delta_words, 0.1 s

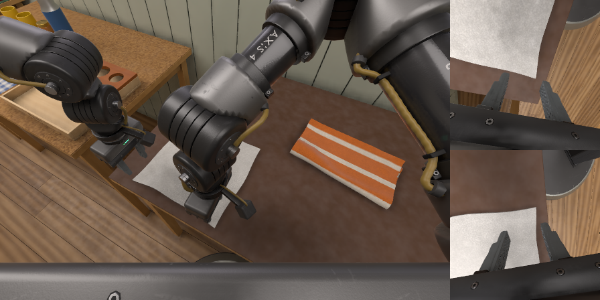R -30 480 164, 0 100 0, -42 0 -91, 49. L -240 480 285, 0 100 0, -49 0 -87, 49. Base. Head 0 56. Camera 564, 0 83 56, 100 0 0

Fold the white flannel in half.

R left 1 down 22 near 2 tipaway 0 L left 2 down 22 near 3 tipaway 0 B500500500
